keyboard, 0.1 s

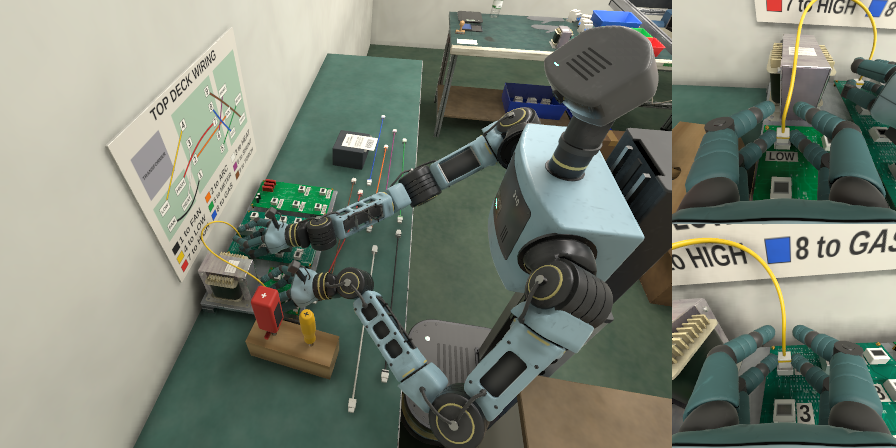R -248 738 639, -96 26 14, 16 6 98, 17, tips 19 -17 131, 19 17 131, -19 15 131, -19 -13 131. L -163 738 480, -91 37 17, 17 -3 98, 18, tips 18 17 131, 19 -17 131, -19 -15 131, -19 13 131. Base. Camera 822, 0 73 68, 100 0 0

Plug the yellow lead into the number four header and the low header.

R> z8 middle 0 1 -1 L> z8 thumb 0 -2 0
